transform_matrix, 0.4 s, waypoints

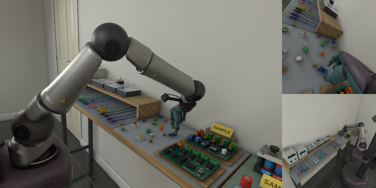R 585 -146 38, 0 1 -100, 55 83 0, 17, tips 15 25 125, 15 69 125, 6 44 75, -10 40 66, -21 39 60. Base. Camera -22 -580 375, 65 72 -24, 75 -66 6
matrix: -0.833 0.553 -0.001 0.585 0.553 0.833 0.007 -0.146 0.005 0.005 -1.000 0.038; gripper: 0.017; thumb: 0.015 0.025 0.125; index: 0.015 0.069 0.125; middle: 0.006 0.044 0.075; ring: -0.010 0.040 0.066; little: -0.021 0.039 0.060
base: 0.000 0.000 0.000

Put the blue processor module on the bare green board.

matrix: -0.828 0.560 -0.012 0.580 0.560 0.828 -0.006 -0.142 0.006 -0.011 -1.000 0.025; gripper: 0.016; thumb: 0.015 0.025 0.124; middle: 0.006 0.043 0.075; ring: -0.010 0.040 0.067
